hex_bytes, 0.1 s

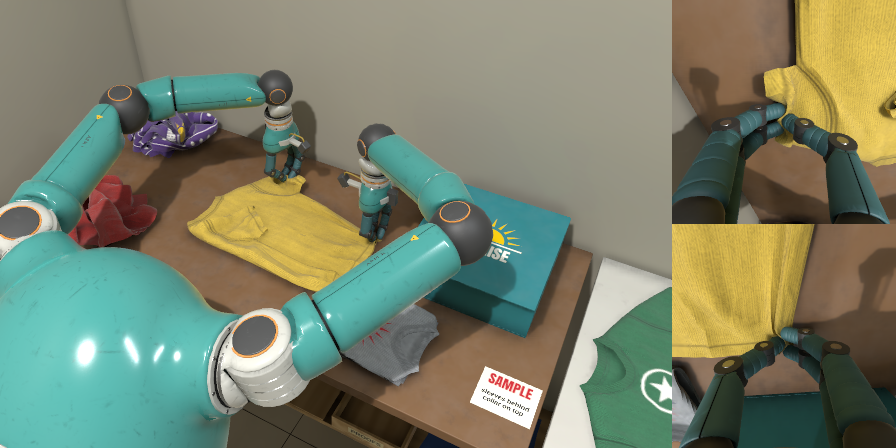R 80 877 925, 1 100 3, 48 -3 88, 0, tips 0 -8 145, 12 5 146, -12 6 146. L -117 872 1113, 3 100 3, -68 4 -73, 0, tips 0 6 142, 12 -7 144, -12 -7 144. Base. Camera 897, 0 68 74, 100 0 0

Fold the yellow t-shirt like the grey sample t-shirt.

8027E97E9800800800FFF8008008008008008008008008008148227BA7FE7FD7F0FFF800800800800800800800800800800800800
